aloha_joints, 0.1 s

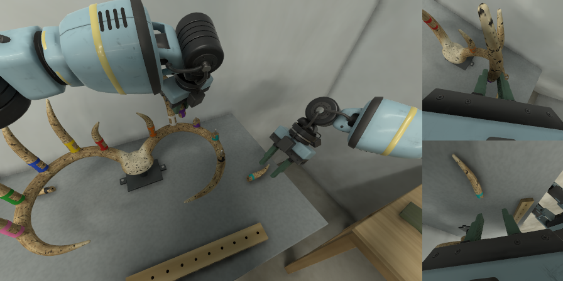R joints 110 47 -93 91 -62 71 -83, 504 -179 106, -22 51 -83, -88 -48 -6, 41. L joints 132 14 -95 86 -106 99 -68, 597 84 265, 41 31 -86, 67 -74 5, 21. Torso joints 393. Base. Head 0 46. Camera 200 0 538, 70 0 -72, 0 -100 0
[2.302, 0.238, -1.661, 1.499, -1.844, 1.729, -1.178, 0.19, 1.927, 0.822, -1.630, 1.588, -1.087, 1.242, -1.454, 0.38, 0.393, 0.000, 0.000, 0.000, -0.002, 0.798]

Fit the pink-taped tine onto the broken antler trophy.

[2.283, 0.129, -1.735, 1.419, -1.947, 1.706, -1.185, 0.01, 1.816, 0.755, -1.585, 1.346, -0.959, 1.282, -1.620, 0.38, 0.393, 0.000, 0.000, 0.000, -0.002, 0.798]
